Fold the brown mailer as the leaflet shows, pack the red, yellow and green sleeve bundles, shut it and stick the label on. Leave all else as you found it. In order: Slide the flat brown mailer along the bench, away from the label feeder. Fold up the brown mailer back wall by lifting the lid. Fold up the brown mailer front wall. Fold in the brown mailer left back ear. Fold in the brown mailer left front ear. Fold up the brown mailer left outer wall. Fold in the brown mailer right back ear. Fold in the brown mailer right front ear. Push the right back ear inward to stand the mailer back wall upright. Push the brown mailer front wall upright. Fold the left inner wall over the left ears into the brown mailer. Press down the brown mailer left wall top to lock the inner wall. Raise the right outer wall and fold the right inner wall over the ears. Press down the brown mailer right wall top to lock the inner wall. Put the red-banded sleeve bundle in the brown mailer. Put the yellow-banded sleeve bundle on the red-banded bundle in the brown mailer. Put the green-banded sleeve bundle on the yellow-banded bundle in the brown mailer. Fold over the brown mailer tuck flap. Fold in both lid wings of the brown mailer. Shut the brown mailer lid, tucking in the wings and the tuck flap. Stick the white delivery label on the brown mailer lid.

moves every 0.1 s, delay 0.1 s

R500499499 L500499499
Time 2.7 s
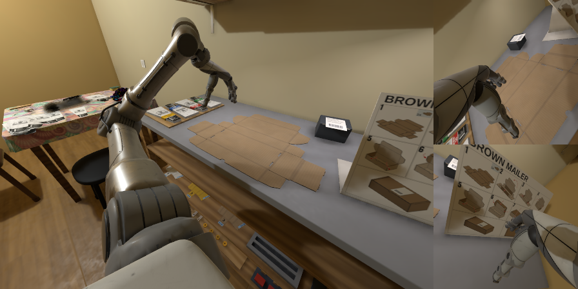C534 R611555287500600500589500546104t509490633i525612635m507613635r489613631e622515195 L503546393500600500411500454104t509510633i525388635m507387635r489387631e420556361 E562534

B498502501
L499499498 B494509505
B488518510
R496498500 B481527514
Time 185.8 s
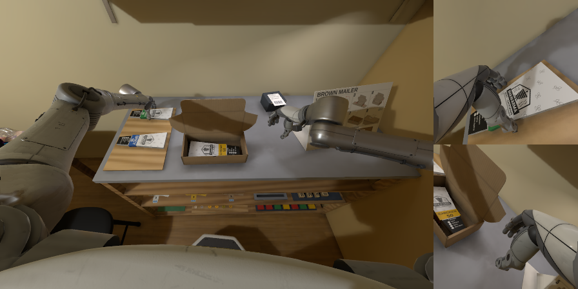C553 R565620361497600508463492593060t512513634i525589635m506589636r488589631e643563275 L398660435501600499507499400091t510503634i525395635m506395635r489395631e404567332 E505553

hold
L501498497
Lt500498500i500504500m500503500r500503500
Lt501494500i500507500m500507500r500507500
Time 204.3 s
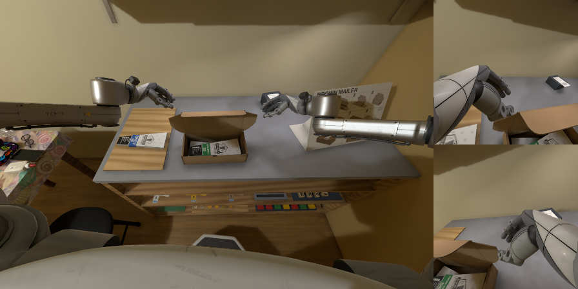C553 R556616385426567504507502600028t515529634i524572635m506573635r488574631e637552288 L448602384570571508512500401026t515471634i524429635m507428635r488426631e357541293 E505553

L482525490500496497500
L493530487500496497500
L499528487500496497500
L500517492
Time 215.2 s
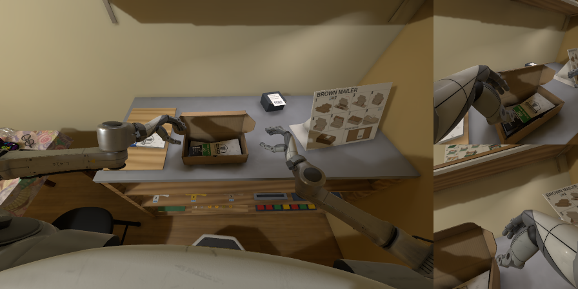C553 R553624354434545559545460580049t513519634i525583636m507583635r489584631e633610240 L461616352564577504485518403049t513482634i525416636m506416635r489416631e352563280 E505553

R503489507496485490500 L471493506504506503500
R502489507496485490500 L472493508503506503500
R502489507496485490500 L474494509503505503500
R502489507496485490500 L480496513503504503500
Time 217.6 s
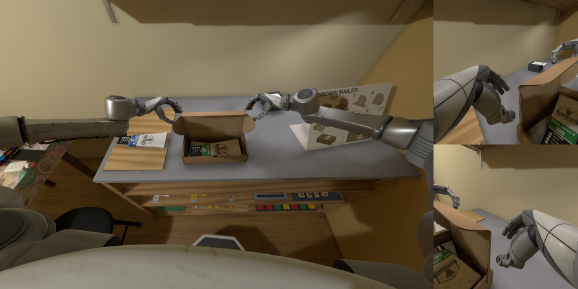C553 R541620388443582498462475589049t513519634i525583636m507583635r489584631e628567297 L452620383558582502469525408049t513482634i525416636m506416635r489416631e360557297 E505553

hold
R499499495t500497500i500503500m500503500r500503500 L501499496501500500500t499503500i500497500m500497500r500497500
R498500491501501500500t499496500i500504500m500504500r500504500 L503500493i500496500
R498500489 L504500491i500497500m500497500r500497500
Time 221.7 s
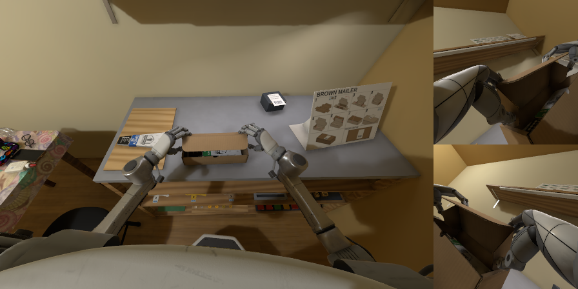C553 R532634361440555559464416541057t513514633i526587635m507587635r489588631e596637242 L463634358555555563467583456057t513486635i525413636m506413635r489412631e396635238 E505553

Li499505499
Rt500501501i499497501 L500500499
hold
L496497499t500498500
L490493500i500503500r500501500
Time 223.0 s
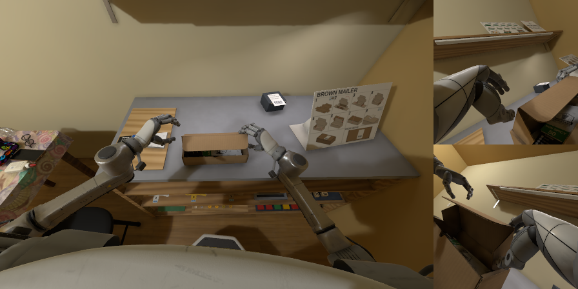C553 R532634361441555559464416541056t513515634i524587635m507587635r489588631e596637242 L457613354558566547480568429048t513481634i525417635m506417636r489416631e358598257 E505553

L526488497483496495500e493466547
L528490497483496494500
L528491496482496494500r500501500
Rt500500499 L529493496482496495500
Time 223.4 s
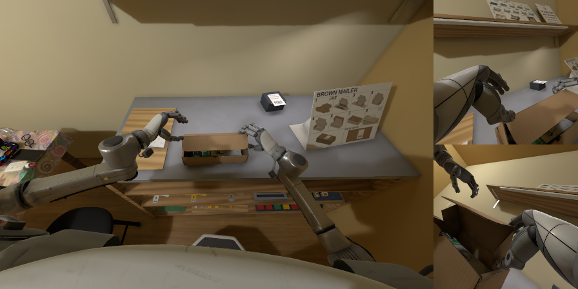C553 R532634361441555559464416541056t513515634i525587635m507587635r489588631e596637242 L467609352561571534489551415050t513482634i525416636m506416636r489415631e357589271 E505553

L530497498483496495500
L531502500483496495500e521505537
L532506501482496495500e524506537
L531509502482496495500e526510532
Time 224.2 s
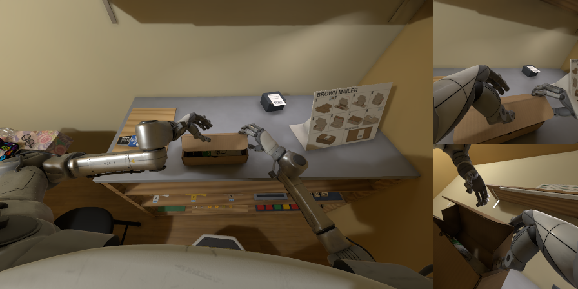C553 R532635361440555559464416541057t513514633i525587635m507587635r489588631e596637241 L492613351570571506503505400050t513482634i525417636m506416636r489416631e373593297 E505553

L510513505
L509512504
R503498500 L506509503
R507495501
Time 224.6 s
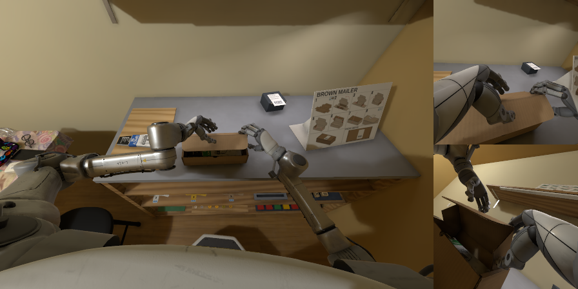C553 R532634361441555559464416541057t513515634i525587635m507587635r489588631e596637242 L497619354571571504503503400050t513482634i525417636m506416636r489416631e379599299 E505553

R511493502
R513491501
R518487499500501500500 L500499499
R523481497499501499500i500498500r500499500
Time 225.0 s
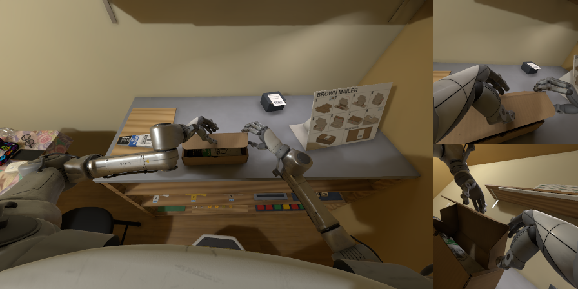C553 R537631362441555559464417541055t513515634i525586635m507587635r489588631e601635242 L497620354571571505504503400050t513482634i525417636m506416636r489416631e379599299 E505553

R521480494497502497500t501504500i500496500m500496500r500496500
R515483492495503495500t501507500i500493500m500492500r500492500
R509487491493504493500t502510500i500491500m500490500r500490500 L500501497503499500500
R504488490492504492500t502511500i500490500m500489500r500489500 L500504496507499500500
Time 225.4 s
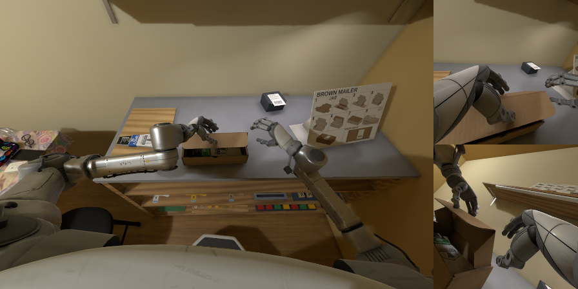C553 R544625360445560558462420546048t513518634i525582635m507584635r489584631e614627242 L497620354571571505504503400050t513482634i525417636m506416636r489415631e379599299 E505553

R500490490491504492500t502511500i500489500m500489500r500489500 L500506495511500500500r499501500
R497491489491503493500t502510500i500489500m500489500r500489500 L500508494513500501500e503519483
R500491489491504492500t501506500i500495500m500495500r500495500 L500509494514500501500
R504491489490506491500i500496500m500495500r500495500 L500510494514500500500
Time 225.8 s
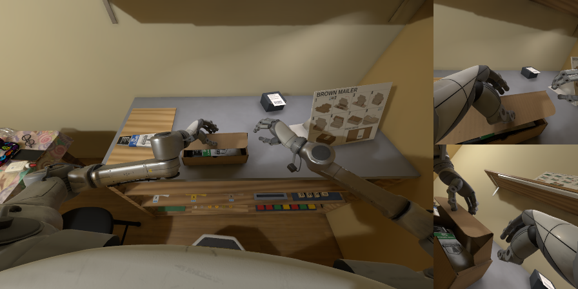C553 R545621356456573552456431558022t515531634i525568636m507570635r489570631e639596254 L497622353570570515504517402050t513482634i525417636m506416636r489415631e380606293 E505553

R506493489489507490500m500499500 L499510494515500500500
R503496489491505491500t501508497i499494498m500497499 L500512495516500500500
R501498492494503493500t500501500i500499500m500499500 L500514497517500500500r500502500
R500499496496501496500t500504499i499498499 L500516500515500500500e511523471
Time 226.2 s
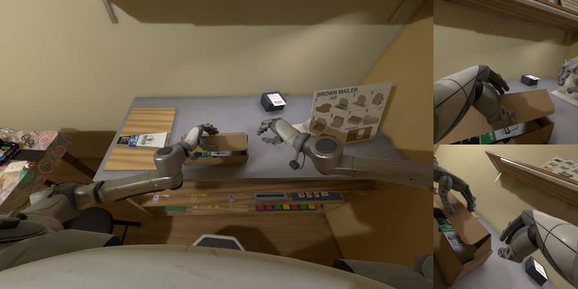C553 R548619351470584545455446571013t516535634i525564635m507566635r489565631e646563269 L497626352569565530504538408049t513482634i525417636m506416636r488415631e383616282 E505553

R500499498t500509498i499496499m500497499 L500519503512500501500e512520475
R500500499500500500500t500499500i500502500m500499500 L500521504509500501500e514519477
R499500499t499500500i500501500 L499519504506500500500
Rt499494502i501504501m500501501 L499512502
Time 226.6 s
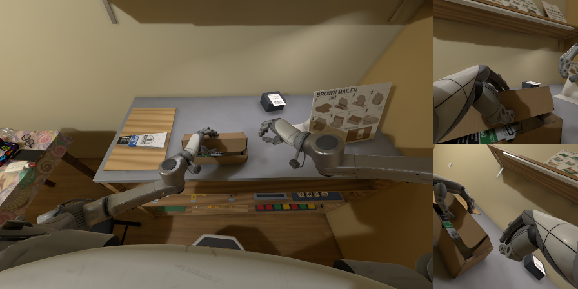C553 R548619350473587542454450573004t517542632i524560634m507563634r489565631e646559271 L497633353569560542503555416050t513482634i525417636m506416636r488415631e387625270 E505553

hold
Lr500502499
hold
hold
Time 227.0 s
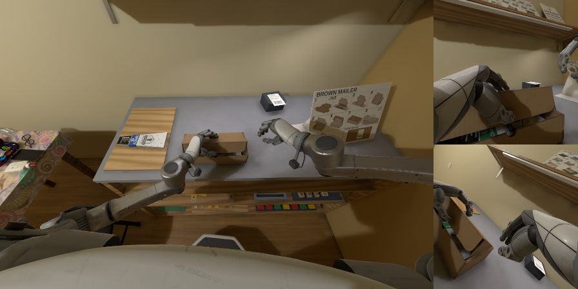C553 R548619350473586542454450573012t516536634i525564635m507564635r489565631e645560271 L497635354569558543503557418051t513483634i525417636m506416636r489415631e389627268 E505553

Lt500499500
R499499500
Lt500498500
Lr500503500
hold
Lr500503501
hold
L499504500500500500500
L499509497499500500500i500499500r500502500
L500510496496500500500t500501500i500496500m500496500r499498500
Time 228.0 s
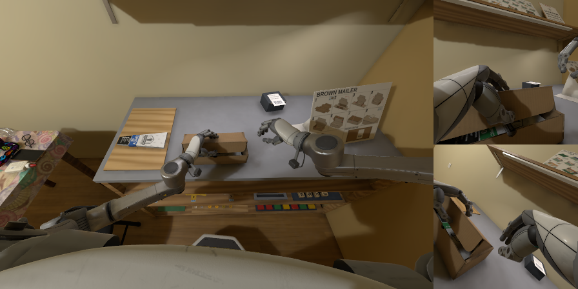C553 R548619351473586542454450573012t516536634i525564635m507564635r489565631e645560271 L497636354569558543503557418051t513483634i525417636m506416636r489415632e389628267 E505553

L501509496491500499500t500498500i500499500m500500499r499502500
L503506497487500499500t500500499i500497500m500497500r499501500
L505505497485500500500t500503500i500495500m500495500r499499500e492484528
L505505497484500500500t499506500i500494500m500494500r499498500e493483529
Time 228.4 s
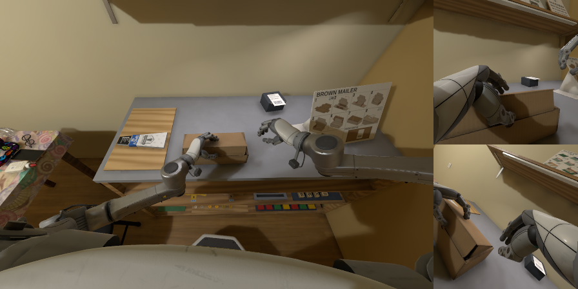C553 R548619351473586543454450573012t516536634i525564635m507564635r489565631e645560272 L498639352570562536504547412054t513484634i525414636m507415635r489411632e388626270 E505553

R499499499 L504504495484501499500t499505500r499499500e493484525
L502505495486501500500
L500506495488500500500r498504500
L500507497491500500500r498507500
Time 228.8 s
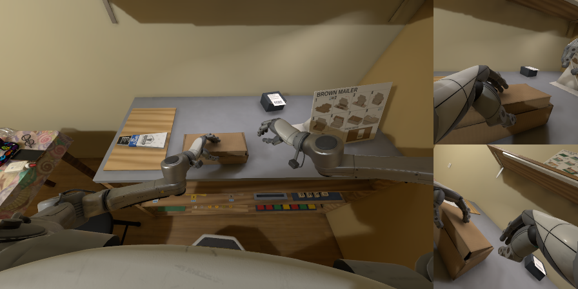C553 R548619350473586542454450573012t516536634i525564635m507564635r489565631e645560271 L499641350570568522503528404065t512490634i525409636m507409635r489403631e385619279 E505553

L500507497493500500500r498508500
L499505498495500500500r499509500
L499503499r499508500
Lr499508500
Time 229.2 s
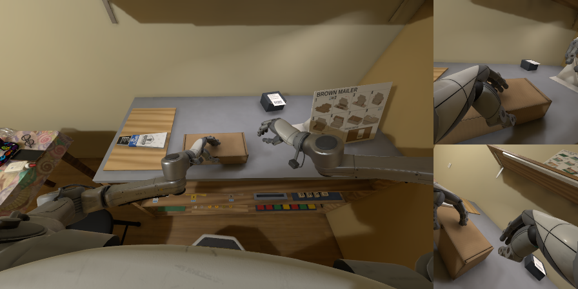C553 R548619350473586542454450573012t516536634i525564635m507564635r489565631e645560271 L499643349570570515503518402065t512490634i525408636m507409635r488405631e384618282 E505553

Lr499508500
Lr499509500
hold
Lt500499500r499507500
L498495499t501496500i500503500m500504500r499505500
L495484500t501493500i500507500m500507500r499507500
L487476507501498501500t502490500i500510500m500510500r500507500e489483511
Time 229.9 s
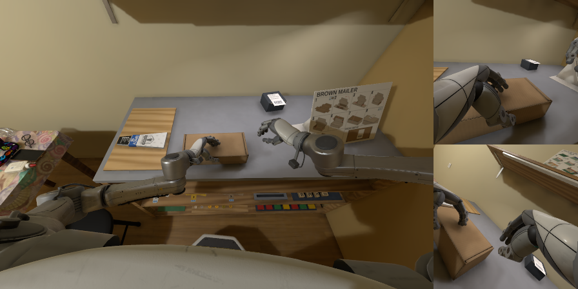C553 R548619350473586542454450573012t516536634i525564635m507564635r489565631e645560271 L499643349570570515503518402064t512489634i525409636m507409635r488411631e384617282 E505553

L476477516504495504500t502489500i500511500m500511500r501509500e486479511
L469479523505494506500t502490500i500511500m500511500r500510500
L466481527506493507500t501493500i500505500m500505500r500505500
L465481528506492507500t500498500i500504500m500504500r500504500
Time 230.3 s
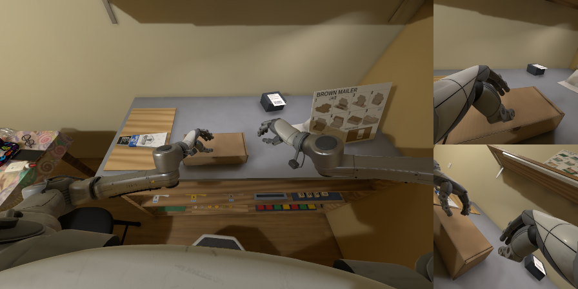C553 R548619350473586542454450573012t516536634i525564635m507564635r489565631e645560271 L490634356565573522508522403039t514477634i525422636m506422635r489421631e378609286 E505553

L464481529506492507500t500498500r500503500e487480507
L464480529507492507500i500504499e487479507
L465481528507493507500t501490498i500508498m500504499e489481506
L465481528507492507500t500499500i501500500m500499500e491482505
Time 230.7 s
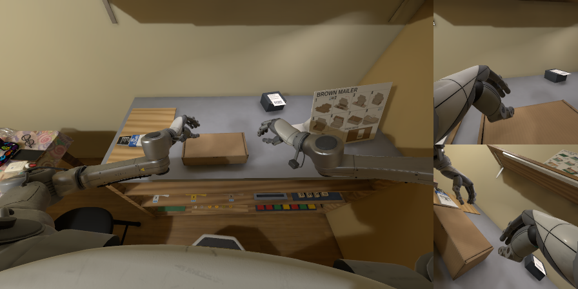C553 R548619350473586542454450573012t516536634i525564635m507564635r489565631e645560271 L474626369554576536516533407031t515473634i525426635m506426635r489425631e372600288 E505553

L464481529506492507500i500497501m500499500
L468483526506493506500
L474486520505494505500
L484491512503496504500
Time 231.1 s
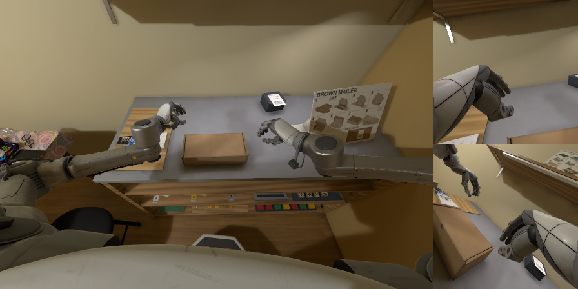C553 R548619350473586542454450573012t516536634i525564635m507564635r489565631e646560271 L458618383541577549522544413030t515472634i525426636m506426635r488426631e368592290 E505553

L493496505
hold
L500499499
hold
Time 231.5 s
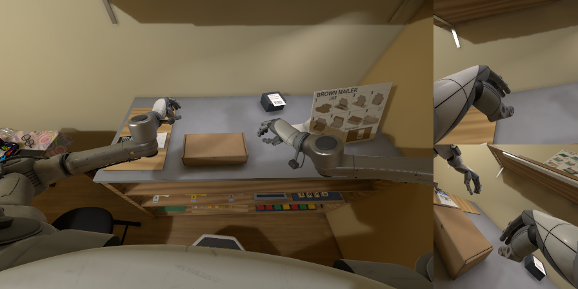C553 R548619350473586542454450573012t516536634i525564635m507564635r489565631e646560271 L455616386538577551523545414030t515472634i525426636m506426635r488426631e367592290 E505553

B501498496
B503492484
B505483469
B507475454
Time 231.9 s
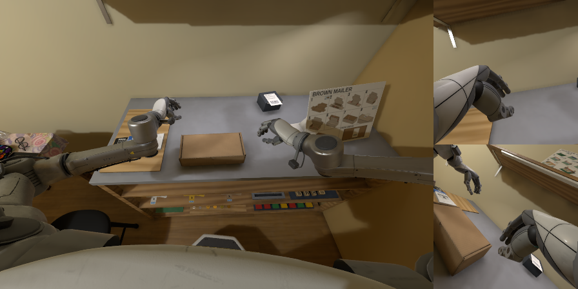C553 R548619350474587542454450573012t516536634i525564635m507564635r489565631e646560273 L456616386538577551523545414030t515472634i525426636m506426635r488426631e367592289 E505553

B508469443
B509465434
B509463430
B509463430
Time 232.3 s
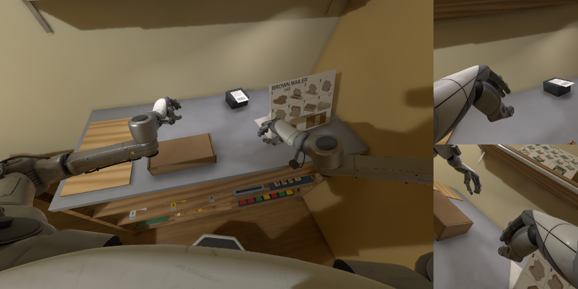C553 R548619350473587542454450573012t516536634i525564635m507564635r489565631e642560274 L455616386538577551523545414030t515472634i525426636m506426635r488426631e363592286 E505553

B509465434
B508469441
B507474451
B505482465
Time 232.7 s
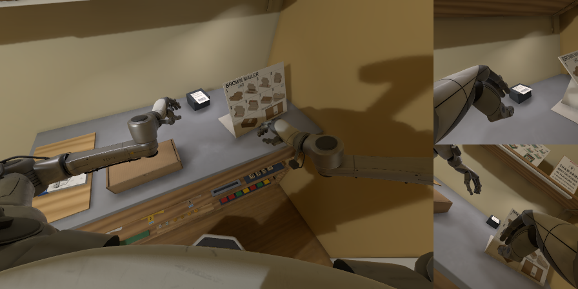C553 R547619350473586542454450573012t516536634i525564635m507564635r489565631e642560273 L455616386538577551523545414030t515472634i525426636m506426635r488426631e364592287 E505553

B503490481
hold
hold
hold
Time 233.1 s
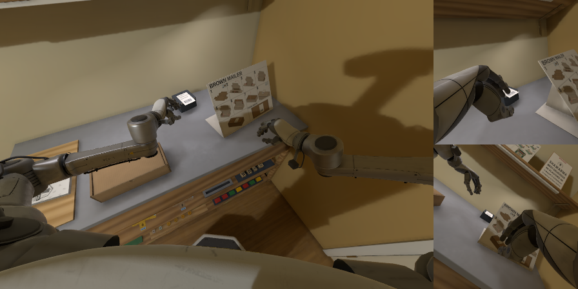C553 R547619350473586542454450573012t516536634i525564635m507564635r489565631e645560271 L454616386538577551523546414030t515472634i525426636m506426635r488426631e367592290 E505553

hold
hold
hold
hold
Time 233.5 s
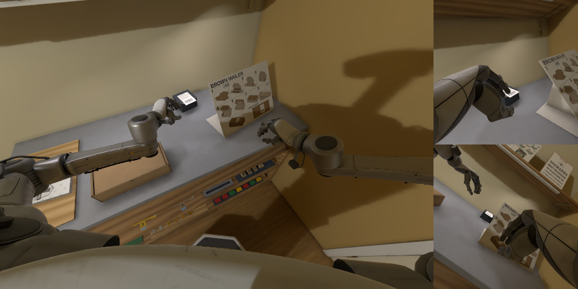C553 R548619350473586542454450573012t516536634i525564635m507564635r489565631e645560271 L455616386538577551523545414030t515472634i525426636m506426635r488426631e367592290 E505553

hold
hold
Le497484509
Le494467517
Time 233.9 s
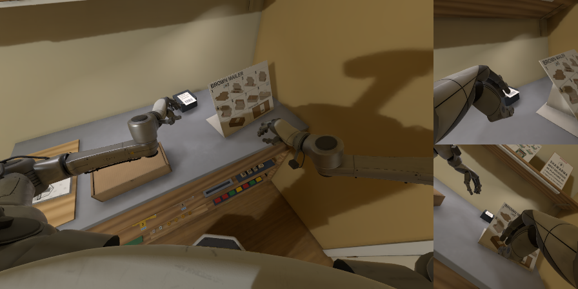C553 R548619350473586542454450573012t516536634i525564635m507564635r489565631e646560271 L455616386538577551523545414030t515472634i525426636m506426635r488426631e367592290 E505553

Le494461519
Le496461519
Le499462519
Le501463518
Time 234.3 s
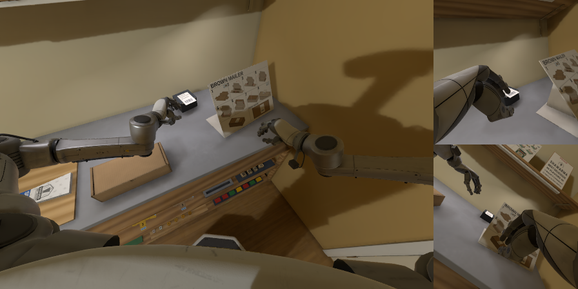C553 R548619350473586542454450573012t516536634i525564635m507564635r489565631e646560271 L455616386538577552523546414030t515472634i525426636m506426635r488426631e365577297 E505553

Le503465517
Le504466516
Le507466517
L500499499e509467517
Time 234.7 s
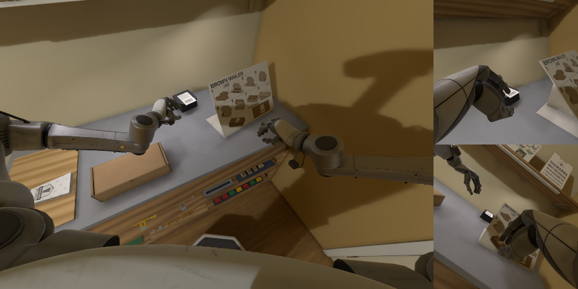C553 R548619350473586542454450573012t516536634i525564635m507564635r489565631e646560271 L455616386538577552523546414030t515472634i525426636m506426635r488426631e367558306 E505553

L499499499e508479512
Le504492505
hold
hold
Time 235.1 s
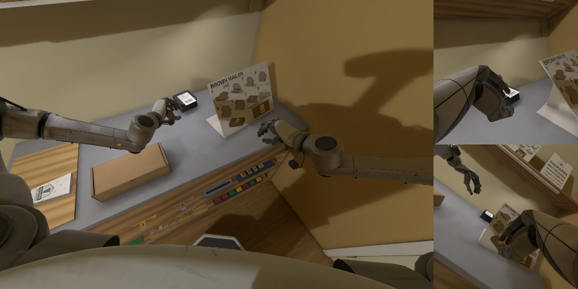C553 R548620350473586542454450573012t516536634i525564635m507564635r489565631e645560271 L455617386538577551523546414030t515472634i525426636m506426635r488426631e368553308 E505553

hold
L502504515503496503500
L504510531506492507500e525516525
L507515541508490510500e535520532
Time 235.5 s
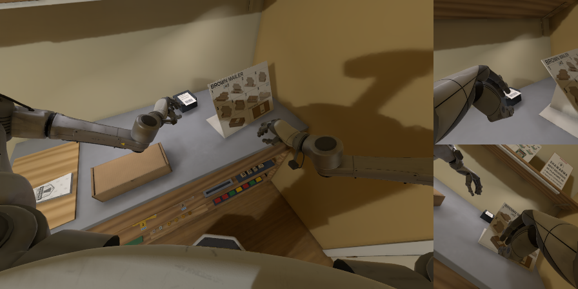C553 R548619350473586543454450573012t516536634i525564635m507564635r489565631e646560271 L455618391534576555525549416030t515472634i525426636m506426635r488426631e370554311 E505553

L507515546509488511500e540523532
L507516547509488511500e543527529
L506516546510488510500e546528526
L503518541509489509500e544527521
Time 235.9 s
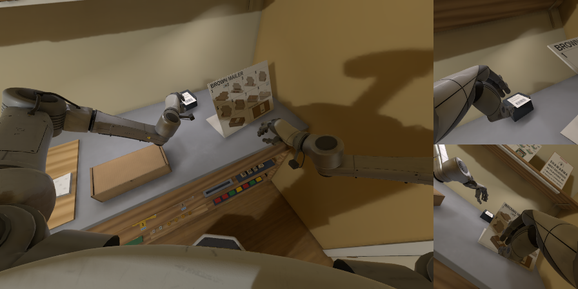C553 R548619350473586542454450573012t516536634i525564635m507564635r489565631e645560271 L457625411512572568529563428030t515472634i525426636m506426635r488426631e385563322 E505553

L500520537507491508500e541526516
L493527533505493506500e536528510
L487532530504495504500e531529505
L483532522503497502500e523526501
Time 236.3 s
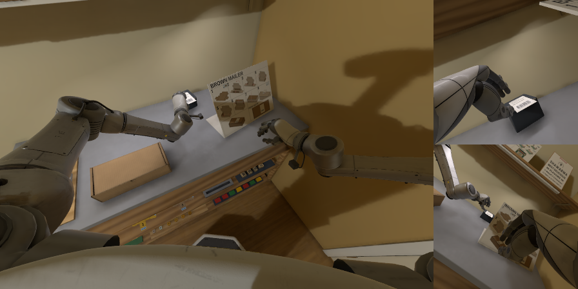C553 R547619350473586542454450573012t516536634i525564635m507564635r489565631e645560271 L454637429496566575531573438030t515472634i525426636m506426635r488426631e405577329 E505553

L484528515501499501500
L489516507
hold
hold
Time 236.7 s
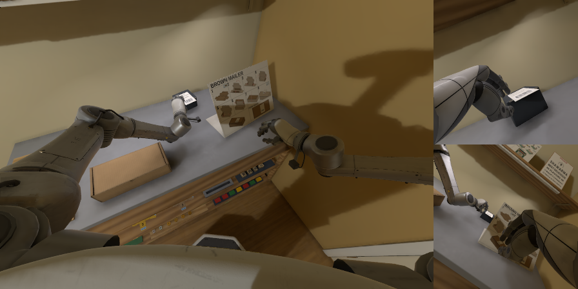C553 R548619350473586542454450573012t516536634i525564635m507564635r489565631e645560270 L450644433495565576531573439030t515472634i525426636m506426635r488426631e408582329 E505553

hold
L506501507
L512503516
L514503519
